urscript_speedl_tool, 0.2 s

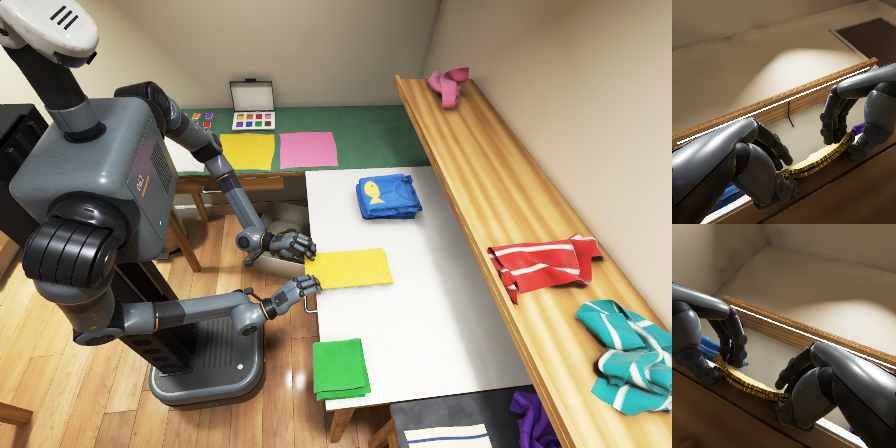R -30 909 503, 73 48 49, 48 -87 13, 18, tips 17 27 124, 25 62 125, 6 61 125, -14 63 121. L -45 908 601, 83 49 -28, -51 86 0, 21, tips 17 -26 124, 25 -62 125, 6 -65 125, -14 -62 121. Base. Camera 1721, 4 77 64, 100 -5 0

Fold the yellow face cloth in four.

speedl(in_tool([0.002, 0.004, -0.007, -0.01, 0.01, 0.02]), a=5) # right
rq_move(234) # right
set_thumb([0.000, 0.016, 0.000]) # right
set_index([-0.002, -0.023, 0.000]) # right
set_middle([0.000, -0.018, 0.000]) # right
set_ring([0.002, -0.018, 0.000]) # right
speedl(in_tool([0.002, -0.002, -0.004, 0.01, 0.01, -0.02]), a=5) # left
rq_move(225) # left
set_thumb([0.000, -0.016, 0.000]) # left
set_index([-0.002, 0.023, 0.000]) # left
set_middle([0.000, 0.015, 0.000]) # left
set_ring([0.002, 0.018, 0.000]) # left
set_base([0.000, 0.000, 0.00])
